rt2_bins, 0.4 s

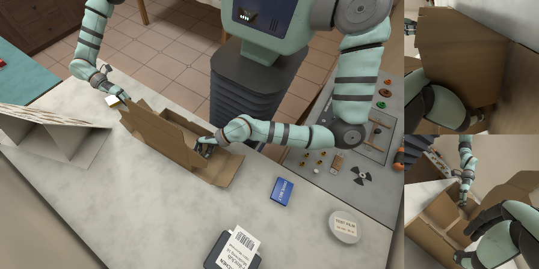R 458 -316 91, -1 43 -90, -2 90 43, 24, tips 13 22 104, 18 57 105, 3 59 105. L 452 37 25, 67 7 -74, -10 99 0, 0, tips 11 -31 104, 17 -40 105, 4 -41 104. Base. Camera 660 216 684, -39 -31 -87, -59 80 -2

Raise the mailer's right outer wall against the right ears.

0 128 129 121 137 127 128 165 128 128 128 128 128 128 128 128 128 128 128 128 128 128 128 255 128 128 128 128 128 128 128 128 128 128 128 128
